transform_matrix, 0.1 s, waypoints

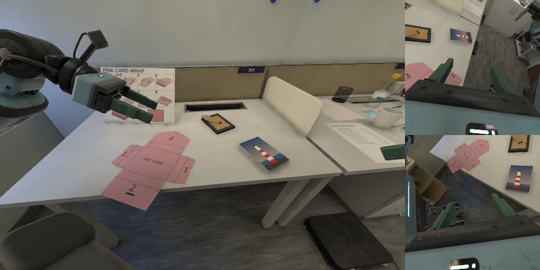R 442 -161 1036, 8 74 -67, 98 -19 -9, 85. L 445 269 1029, 42 -74 -53, -80 -57 16, 85. Base. Camera 235 36 1179, 72 33 -61, 41 -91 0
right matrix: 0.194 0.978 0.076 0.442 0.644 -0.186 0.742 -0.161 0.740 -0.095 -0.666 1.036; gripper: 0.085
left matrix: 0.423 -0.805 0.416 0.445 -0.359 -0.571 -0.738 0.269 0.832 0.163 -0.531 1.029; gripper: 0.085
base: 0.000 0.000 0.000

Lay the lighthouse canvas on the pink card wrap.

right matrix: 0.201 0.977 0.074 0.444 0.639 -0.188 0.746 -0.161 0.742 -0.103 -0.662 1.033
left matrix: 0.414 -0.805 0.426 0.451 -0.361 -0.574 -0.735 0.263 0.836 0.150 -0.528 1.025
